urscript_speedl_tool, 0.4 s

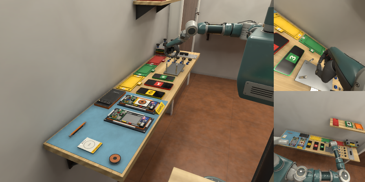R 219 421 1221, 0 100 1, -88 -1 48, 0, tips 18 37 106, 19 55 108, 7 45 62, -10 43 56, -22 42 51. Base. Camera 1325, 0 48 88, 100 0 0

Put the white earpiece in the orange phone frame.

speedl(in_tool([0.271, 0.025, 0.036, 0.00, 0.00, 0.00]), a=5)
rq_move(255)
set_thumb([0.000, 0.000, 0.000])
set_index([0.000, 0.000, 0.000])
set_middle([0.000, 0.000, 0.000])
set_ring([0.000, 0.000, 0.000])
set_little([0.000, 0.000, 0.000])
set_base([0.000, 0.000, 0.000])
